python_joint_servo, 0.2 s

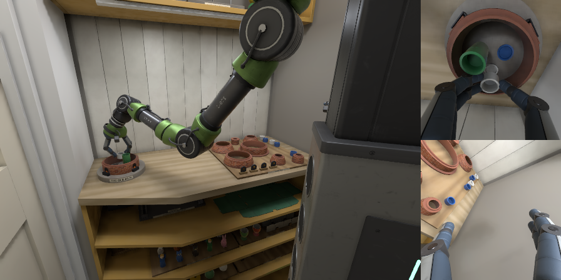R joints -26 4 135 10 -108 18, 532 12 1048, 86 38 -35, 42 -12 90, 126, tips 0 -75 146, 12 74 147, -12 74 147. L joints 79 32 80 -25 -79 -124, 178 854 899, 16 13 -98, -68 73 -1, 25, tips 0 21 145, 12 -20 147, -12 -22 147. Torso joints 585. Base. Camera -436 171 1239, 88 35 -32, 37 -93 0
right.servo_j([-0.446, 0.078, 2.349, 0.176, -1.882, 0.306])
right.gripper.move(0.126)
right.move_thumb(0.000, -0.075, 0.146)
right.move_index(0.012, 0.074, 0.147)
right.move_middle(-0.012, 0.074, 0.147)
left.servo_j([1.375, 0.555, 1.396, -0.440, -1.387, -2.168])
left.gripper.move(0.025)
left.move_thumb(0.000, 0.021, 0.145)
left.move_index(0.012, -0.020, 0.147)
left.move_middle(-0.012, -0.022, 0.147)
torso.move(0.585)
base.move(0.000, 0.000, 0.000)

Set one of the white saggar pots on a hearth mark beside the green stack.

left.servo_j([1.376, 0.546, 1.350, -0.440, -1.345, -2.148])
left.gripper.move(0.010)
left.move_thumb(0.000, 0.017, 0.144)
left.move_index(0.012, -0.019, 0.146)
left.move_middle(-0.012, -0.015, 0.145)
